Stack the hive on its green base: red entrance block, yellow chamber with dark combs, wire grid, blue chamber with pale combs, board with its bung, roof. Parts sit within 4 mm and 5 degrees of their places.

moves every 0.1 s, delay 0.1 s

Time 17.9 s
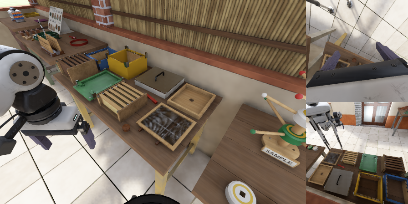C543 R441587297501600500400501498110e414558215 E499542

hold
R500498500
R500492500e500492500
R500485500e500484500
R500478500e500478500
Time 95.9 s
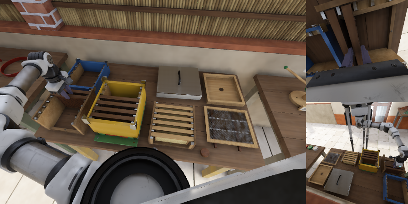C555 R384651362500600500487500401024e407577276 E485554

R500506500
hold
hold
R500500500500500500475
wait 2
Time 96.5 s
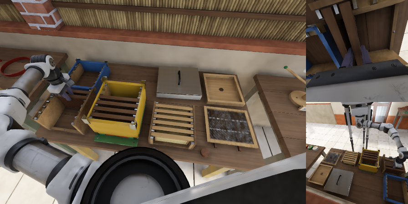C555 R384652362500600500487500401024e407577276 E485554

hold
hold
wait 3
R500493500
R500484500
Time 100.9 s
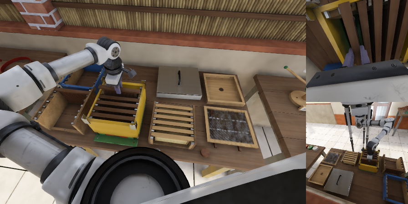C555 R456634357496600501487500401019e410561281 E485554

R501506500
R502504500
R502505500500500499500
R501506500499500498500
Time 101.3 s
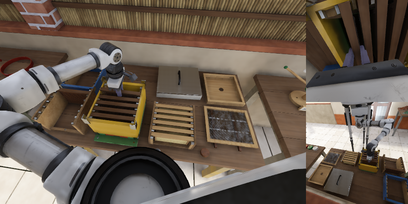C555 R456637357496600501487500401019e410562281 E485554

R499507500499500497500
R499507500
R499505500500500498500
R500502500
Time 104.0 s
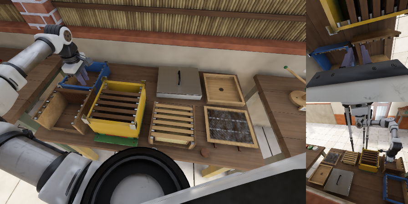C555 R409626366501600500487500401024e408563276 E485554

R446517511
R450520510
R458524509
R472524506
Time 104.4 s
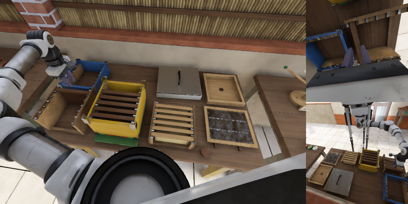C555 R388634370501600500487500401024e410570282 E485554

R487518504
R497510502
R500504501
hold
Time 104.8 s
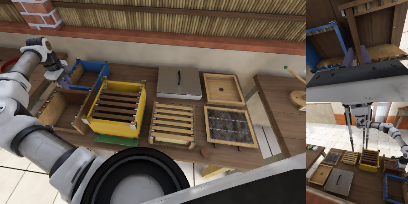C555 R385639371500600500486500401024e411573284 E485554

hold
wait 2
R500506500
R500513500
R500520500
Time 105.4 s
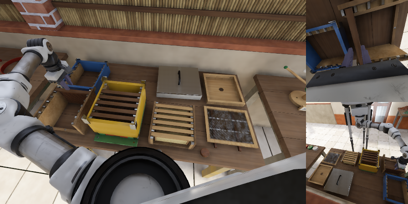C555 R385642371500600500486500401024e410574284 E485554

R500522500
R501523500
R500520500
R500513500
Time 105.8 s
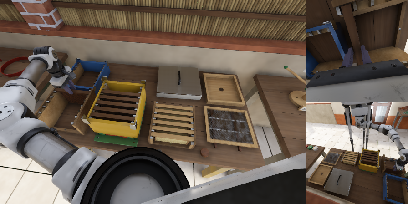C555 R385650371500600500486500401024e411578285 E485554

R500507500
hold
hold
R500499500500500500475
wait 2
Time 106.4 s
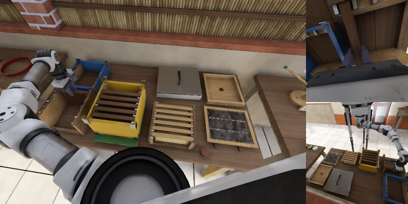C555 R385652371500600500486500401024e411579285 E485554

hold
hold
hold
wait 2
R500493500
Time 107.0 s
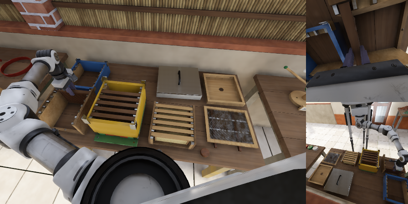C555 R385652371500600500486500401019e411579285 E485554

R500484500
R500469500
R500459500
R500449500
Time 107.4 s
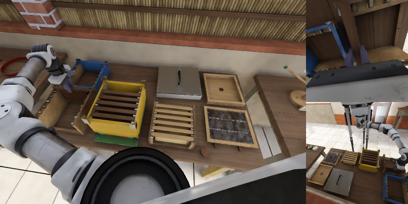C555 R385641371500600500486500401019e410573284 E485554

R500444500
R501442500
R504443499
R512446499
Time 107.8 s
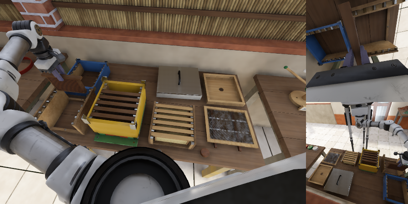C555 R386617371500600500487500401019e412562284 E485554

R522449498
R534458498
R544469497
R551483496
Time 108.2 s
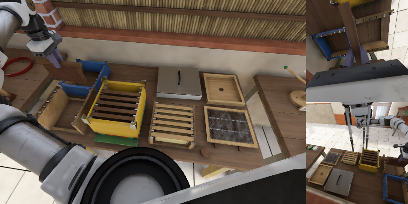C555 R399600370500600500487500401019e413552281 E485554

R555493496
R557499496
R558500496
R557499496
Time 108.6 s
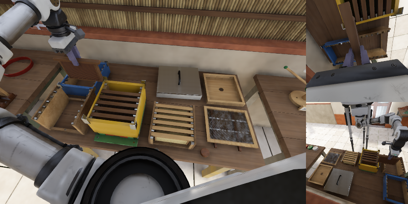C555 R422598368500600500487500401019e413548278 E485554

R558499496
R557500497
R556500497500500500500
R551502497
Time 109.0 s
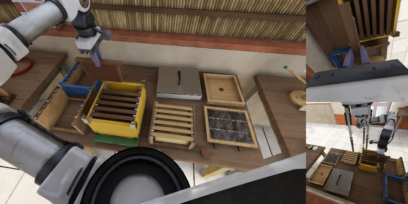C555 R446598367500600500487500401019e415545281 E485554

R543505497
R526508498
R510508499
R501506500
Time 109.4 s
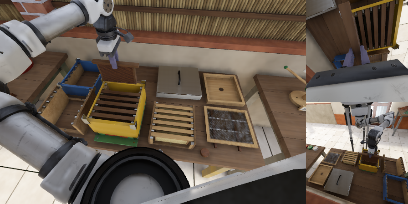C555 R458600366500600500487500401019e417545285 E485554

R500502500
hold
hold
hold
R500508500
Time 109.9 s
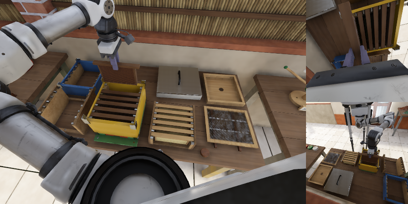C555 R458601366500600500487500401019e417546285 E485554

R500519500500500501500
R500535500
R500547500500500502500
R499554501
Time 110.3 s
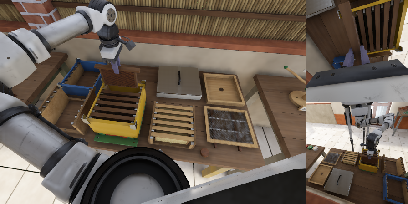C555 R458611366499600500487500401019e415551286 E485554

R499553501501500501500
R499544500501500501500
R500533499
R500521500500500501500
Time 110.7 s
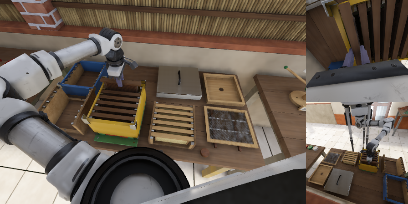C555 R457632366496600501487500401019e414559288 E485554

R500512500
R501506500
R503504500
R502505500500500499500
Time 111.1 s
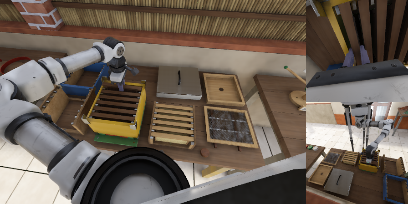C555 R458637366496600501487500401019e414561289 E485554

R501506500500500498500
R500507500500500497500
R500507500500500497500
R499505500
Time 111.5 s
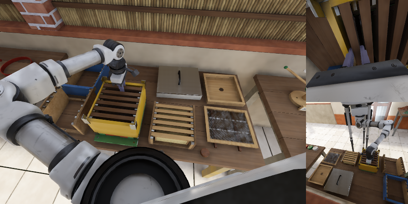C555 R458639366499600501487500401019e413564288 E485554

hold
R500500500
hold
R500500500500500500510
R500500500500500500505
hold
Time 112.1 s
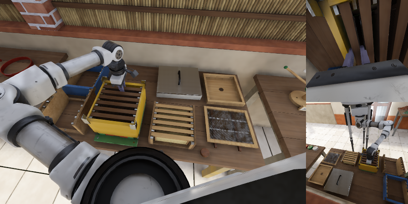C555 R458640366500600500487500401019e413564288 E485554

hold
R500499501
R500492500
R500483500
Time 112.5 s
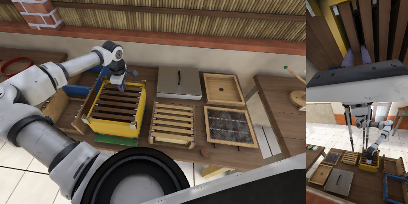C555 R458640366500600500487500401024e413564288 E485554

R500467499
R502456500
R512457499499500500500
R525467498498500500500
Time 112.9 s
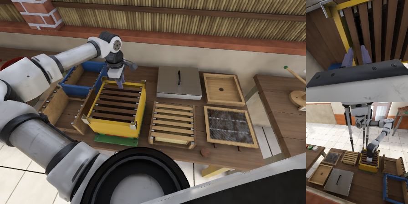C555 R458626366500600501487501401024e414556287 E485554

R541484498498500500500
R553498497498500500506
R558505497497500501500
R558506497
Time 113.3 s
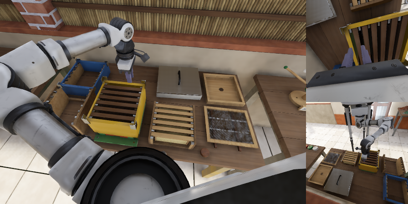C555 R473620365500600498487498401024e419553294 E485554

R558507497498500500500
R557508496498500499500
R557510497497500500500
R557511497497500500500
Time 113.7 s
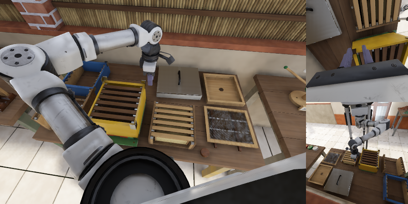C555 R500623363499600494487494401030e433554311 E485554

R557513497498500500500
R556513497498500500500
R556514497498500500500
R556514497498500500500
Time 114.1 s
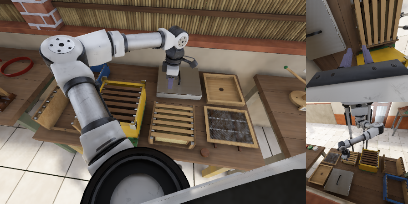C555 R524628362498600490487490401030e450557324 E485554

R556513497498500500500
R556513497498500500500
R557513497498500499500
R557514497498500499500
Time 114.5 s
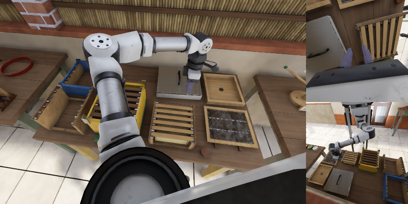C555 R548634360498599487487487402030e470562332 E485554

R556514497498500500500
R556513497498500500500
R556513497498500500500
R556514497498500500500
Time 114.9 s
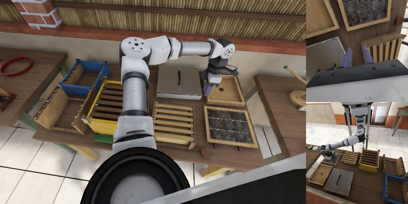C555 R571640359498599484487483402030e492568336 E485554

R557514497
R556514497498500500500
R553516497
R546519498499500499500
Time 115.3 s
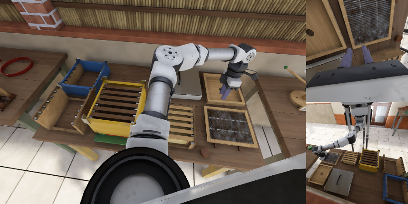C555 R594646358497598480487480403030e517575333 E485554

R529519499
R513517500500500500500
R503511501500500500500
hold
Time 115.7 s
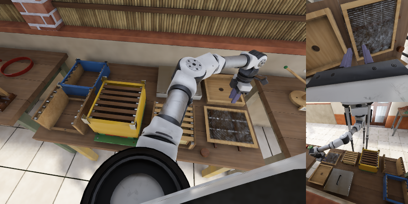C555 R605653357497598479487479403030e526580330 E485554

hold
hold
hold
R500508500
R500517500
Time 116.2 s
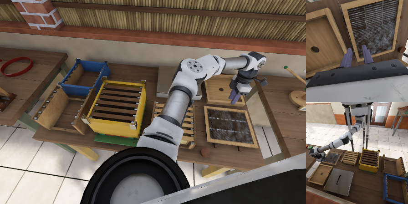C555 R605654357497598480487479403030e527581330 E485554

R501530500
R501538500
R500537500
R500530500
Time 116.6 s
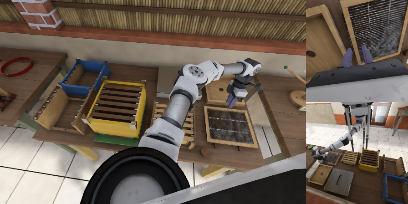C555 R605667357497598479487479403030e529588328 E485554

R501522500
R500517500
R500511501
R500506500
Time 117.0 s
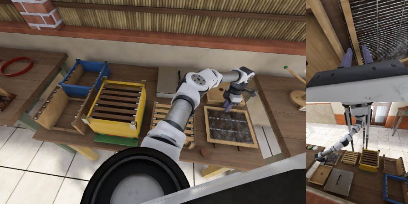C555 R605676357497598479487479403030e531593326 E485554

hold
hold
hold
R500502500500500500469
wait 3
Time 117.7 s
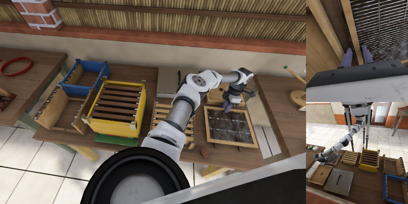C555 R605676357497598479487479403030e532593326 E485554

R500503500
hold
hold
hold
R500502499501500500500
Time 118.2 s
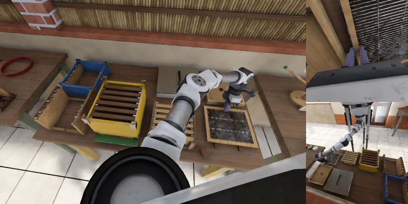C555 R605676357497598480487479403016e532593326 E485554

R500499499502500500500
R500493498506500499500
R499484498510500499500
R499476498514500498500
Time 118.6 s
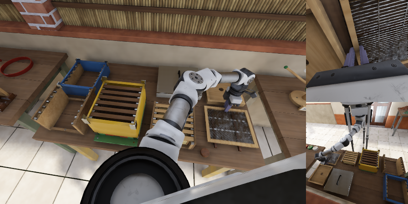C555 R605673357498599488487488402016e526588329 E485555

R499472496516500498500
R498469493517500498500
R498467490517500498500
R498467487518500498500
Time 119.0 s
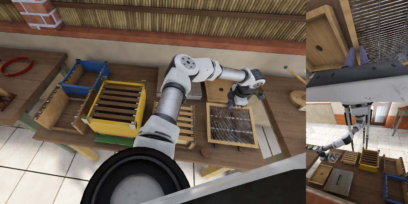C555 R605661354502599514487514402016e518574333 E485554

R498468485518500498500
R497469483518500498500
R497470482518500498500
R497472479518500498500e506466491
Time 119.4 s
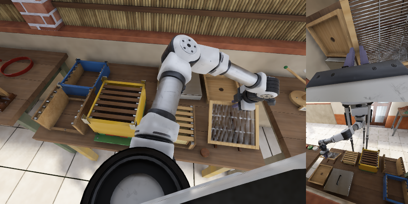C555 R604648348505591540488540409016e517559331 E485554

R497473477518500498500
R497472475518500498500e510479491
R497469474518500498500e509490494
R497467474518500498500e510496495
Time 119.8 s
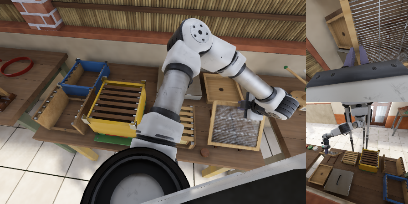C555 R602636338509577563490564424015e521550328 E485554

R497468473517500498500e512499495
R497468476514500498500e511494494
R498465483510500499500
R498459491505500499500
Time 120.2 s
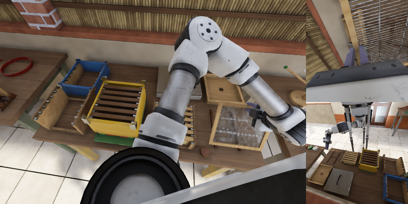C555 R601622328511562578491578439015e525547325 E485554

R499454497502500500500e488489500
R499456500e486493502
R500465501
R501475500
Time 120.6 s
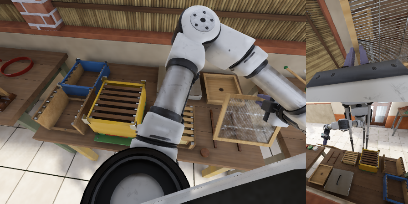C555 R601605327511561579491579440015e520541325 E485555

R500487499
R500495500
hold
hold
